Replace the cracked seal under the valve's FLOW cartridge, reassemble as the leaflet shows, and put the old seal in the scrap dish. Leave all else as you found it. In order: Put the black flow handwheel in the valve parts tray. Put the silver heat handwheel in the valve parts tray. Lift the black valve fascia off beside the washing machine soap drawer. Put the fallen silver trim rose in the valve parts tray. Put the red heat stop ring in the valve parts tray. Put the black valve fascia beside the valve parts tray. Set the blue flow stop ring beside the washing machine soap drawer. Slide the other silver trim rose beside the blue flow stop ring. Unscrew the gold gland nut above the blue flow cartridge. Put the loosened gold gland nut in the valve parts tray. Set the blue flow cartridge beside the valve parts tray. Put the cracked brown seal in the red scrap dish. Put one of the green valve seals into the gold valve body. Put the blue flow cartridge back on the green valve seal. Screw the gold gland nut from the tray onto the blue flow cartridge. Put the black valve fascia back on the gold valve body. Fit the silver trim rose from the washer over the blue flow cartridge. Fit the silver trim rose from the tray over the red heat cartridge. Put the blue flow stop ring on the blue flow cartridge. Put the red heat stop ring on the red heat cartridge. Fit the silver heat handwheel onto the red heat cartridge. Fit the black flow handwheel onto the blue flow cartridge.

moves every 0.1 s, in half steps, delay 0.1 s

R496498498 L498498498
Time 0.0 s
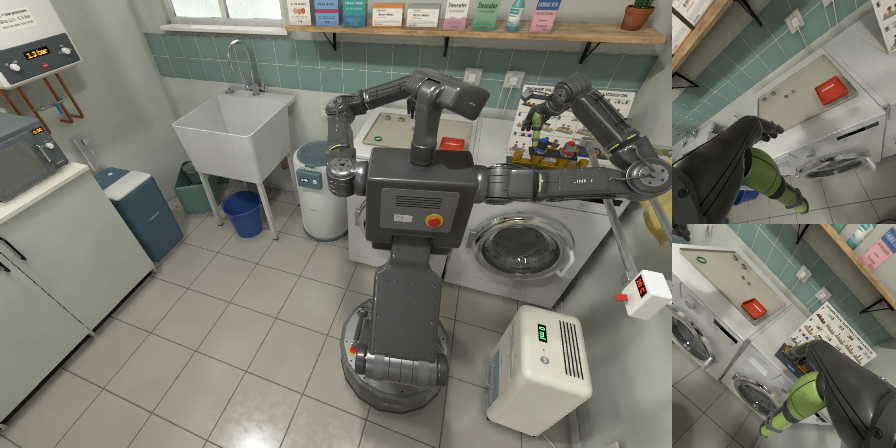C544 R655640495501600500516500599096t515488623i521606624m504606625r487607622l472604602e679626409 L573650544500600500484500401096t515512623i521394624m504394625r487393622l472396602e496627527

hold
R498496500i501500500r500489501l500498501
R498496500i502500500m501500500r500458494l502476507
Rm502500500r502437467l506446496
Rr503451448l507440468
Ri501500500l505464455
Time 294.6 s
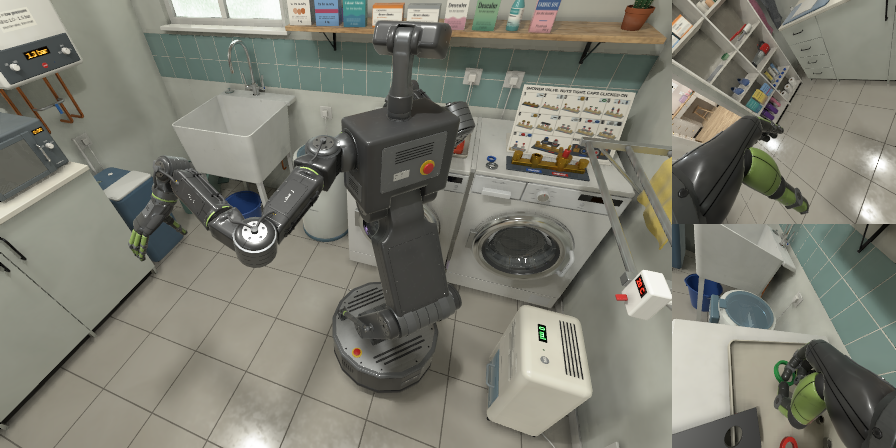C544 R560687625500600500451500587000t518537606i519553607m506544567r490541560l479540554e608666544 L371656402500600500579500561096t515512623i521394624m504394625r487393622l472396602e450628370

R598494456498522502500t501504498i501496497m500501498r500501498
R600496454498522500500m500501498r500501498l500501498
R600496454498524500500t500505498m500501497r500501498
R596498456498524500500
R598498456498524500500r500501499
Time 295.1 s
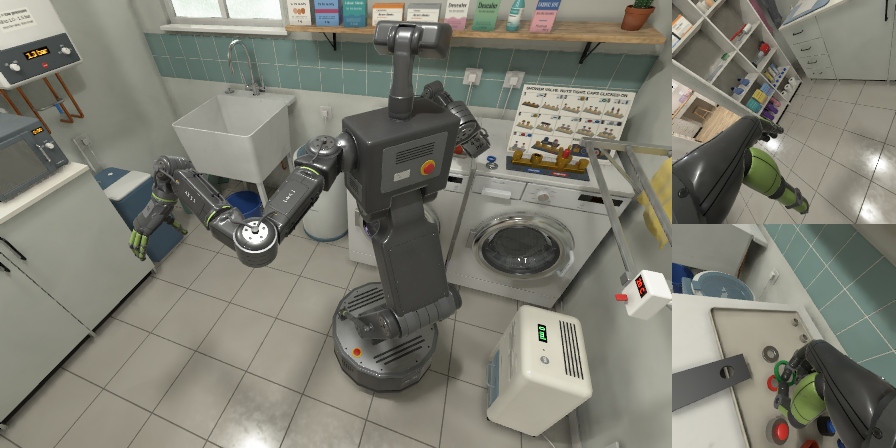C544 R586684612500600500471500596000t518537606i519553607m506545564r490542557l478542552e628668530 L372656401500600500579500561096t515512623i521394624m504394625r487393622l472396602e450628370

R600496454498524500500
R599496454498524500500
R599496454498524500500e532506436
R599496454498524500500e522512436
R599496454498524500500e516514439
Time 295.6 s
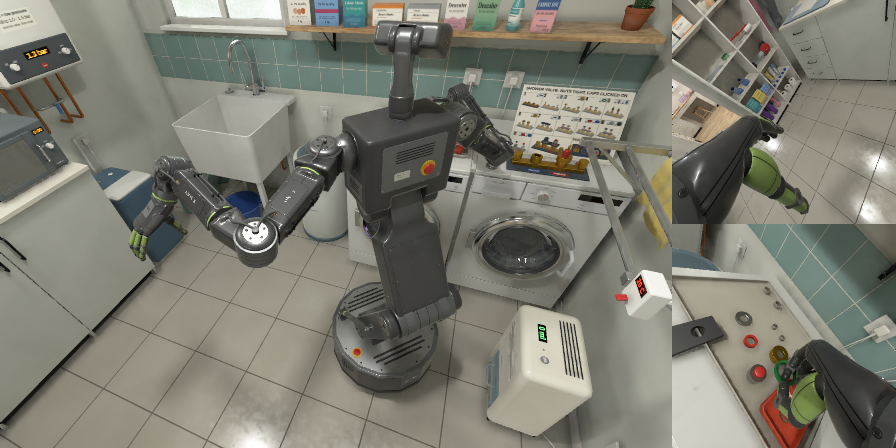C544 R612683599500600500493500600000t518537606i519553608m506545563r490543557l478542551e642667513 L372656401500600500579500561096t515512623i521394624m504394625r487393622l472396602e450628370

R598496456498524498500
R596498456498522498500
R596498456498522500500
R596498456498524500500
R596496456498524500500
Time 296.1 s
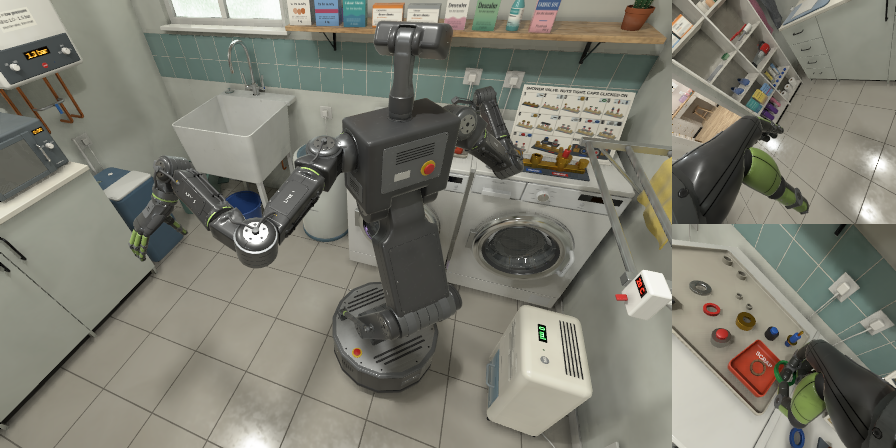C544 R638681587500600501514499599000t518537606i519553608m506545563r490543557l478542551e645671497 L372656401500600500579500561096t515512623i521394624m504394625r487393622l472396602e450628370

R596496456498524500500
R597496454498524498500
R594498455498524498500
R594498455498524500500
R594498455498524500500t501503499
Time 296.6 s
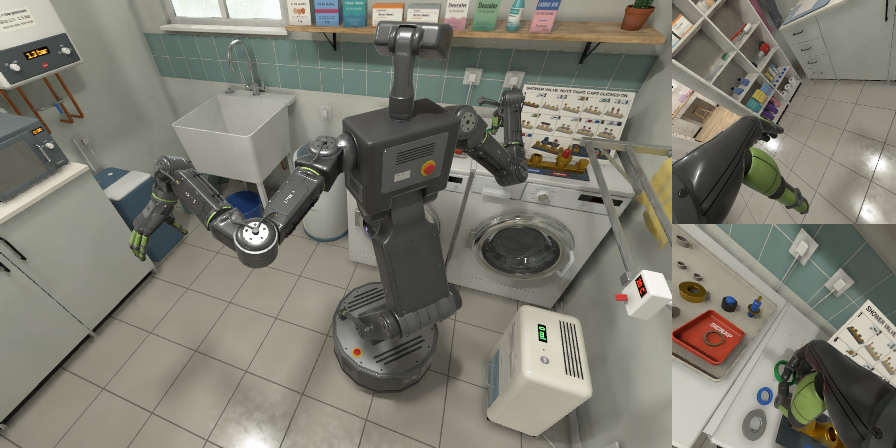C544 R665679574500600501536500593000t518537606i519553608m506545563r490543557l478542551e645672488 L372656401500600500579500561096t515512623i521394624m504394625r487393622l472396602e450628370

R594498455498524498500t500503499i500496498m500499501
R594500455498522498500i501496498
R594502455498522500500t500504498i501495497
R594504455500524498500
R588518459500522498500m500501499
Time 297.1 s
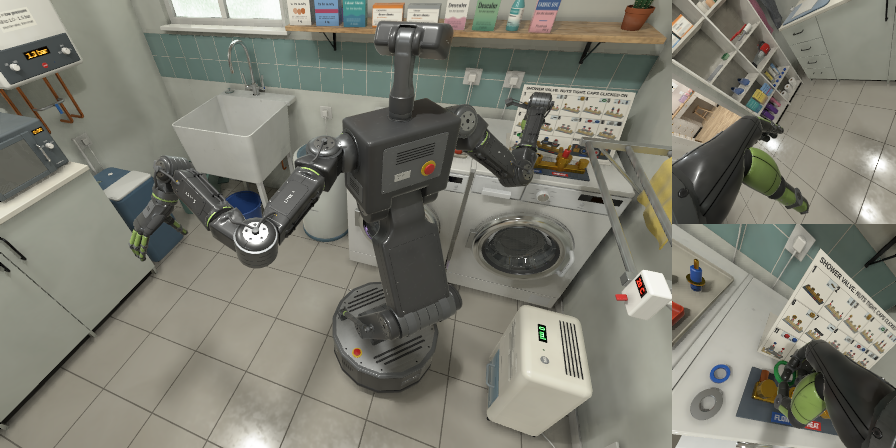C544 R691679561499600500555501583000t518537606i519553608m506544564r490543557l478542551e647670484 L372656401500600500579500561096t515512623i521394624m504394625r487393622l472396602e450628370

R571540467498518498500
R549552478498512498500
R521550491500506498500
R504536499i501496498
Rt501503499
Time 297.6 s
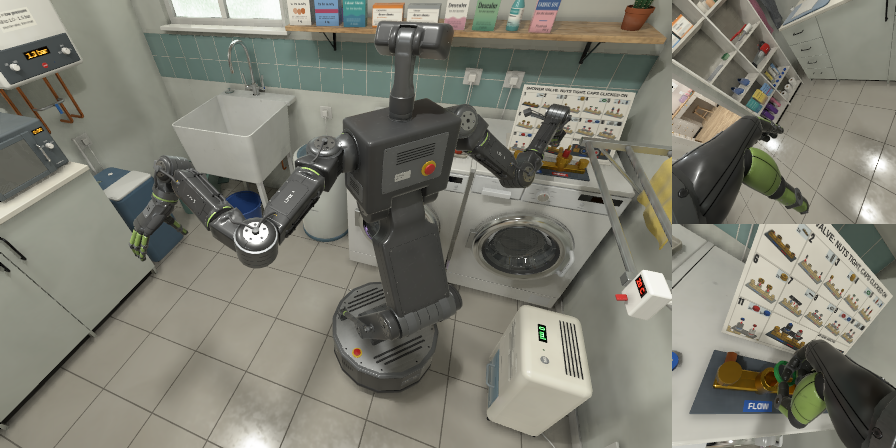C544 R708689553500600500567500575000t517537606i519553608m506545563r490543557l478542551e646671482 L372656401500600500579500561096t515512623i521394624m504394625r487393622l472396602e450628370

Rt500502499i500497498m500499502r500499501l500500501
Rm500499503r500499502l500499502
R498500502m500499503r500499503
Rm500500503l501499502
hold
